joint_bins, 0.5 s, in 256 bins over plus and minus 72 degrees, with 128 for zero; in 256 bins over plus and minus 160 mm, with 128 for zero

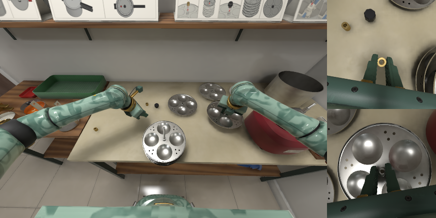R joints 56 52 -56 103 78 -106 -73, 541 -335 71, 32 -19 -93, -52 -86 0, 16. L joints 67 41 -73 105 81 -74 -150, 525 110 70, 30 -37 -88, -79 -62 -1, 17. Torso joints 291. Base. Camera 163 1 542, 64 1 -77, 1 -100 0

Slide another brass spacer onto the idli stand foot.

128 128 128 128 128 128 128 0 144 127 127 154 145 109 148 1 128 128 128 128
